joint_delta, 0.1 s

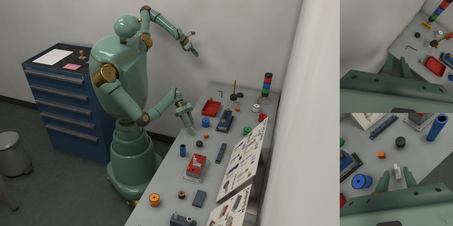R joints 44 3 -69 91 48 -139 -34, 478 -42 72, 55 -37 -75, -54 -84 1, 38. L joints 50 124 -63 136 68 -44 -100, 344 525 277, 60 26 -76, 41 -91 1, 19. Torso joints 358. Base. Camera 903 -1342 1157, -32 74 -59, 93 37 -4

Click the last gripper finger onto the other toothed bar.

R507509473482483549491500 B500500500
